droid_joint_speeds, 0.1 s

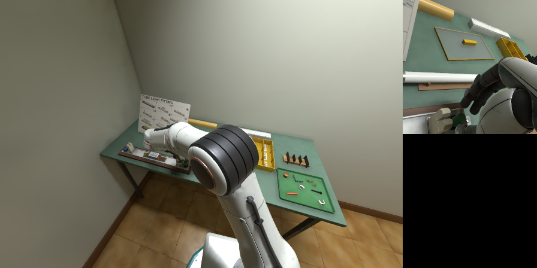R joints -53 30 96 -63 78 97, 511 375 83, 0 0 -100, 71 -70 0, 28, tips 21 42 177, 34 91 178, 9 91 178, -14 57 94, -30 55 85. Torso joints 478. Base. Camera 23 176 751, 73 15 -67, 20 -98 0

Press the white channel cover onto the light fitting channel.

[0.15, -0.29, 0.17, -0.10, -0.18, -0.07, 0.61, 0.005, -0.048, 0.000, 0.000, 0.045, 0.000, 0.000, 0.043, 0.000, 0.000, 0.000, 0.000, 0.000, 0.000, 0.000, 0.000, 0.000, 0.000, 0.00]
